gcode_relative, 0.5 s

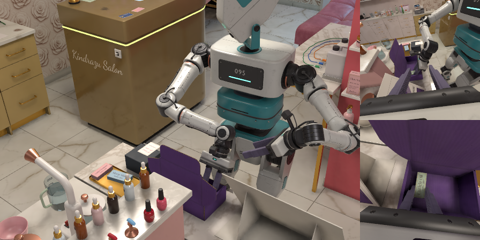R 502 51 42, 50 -4 -87, -8 -100 0, 33. L 454 210 293, -7 -81 -58, -100 8 0, 61. Base. Camera 1632 739 1233, -69 -49 -53, -56 83 -4

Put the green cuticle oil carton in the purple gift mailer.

T1 G91 G1 X-0.1 Y3.1 Z-16.7 A0.0 B0.0 C0.0 S47.9
